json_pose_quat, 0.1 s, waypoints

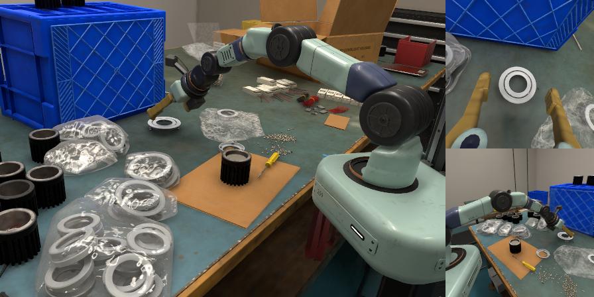R 322 -498 825, 34 -64 -69, -89 -46 -1, 100. Camera 487 462 1169, -28 -86 -42, -96 28 7
{"arm": {"position": [0.322, -0.498, 0.825], "rotation": [0.200, 0.787, -0.478, 0.336], "gripper": 0.100}}

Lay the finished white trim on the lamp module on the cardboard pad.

{"arm": {"position": [0.327, -0.508, 0.798], "rotation": [0.201, 0.787, -0.478, 0.336]}}
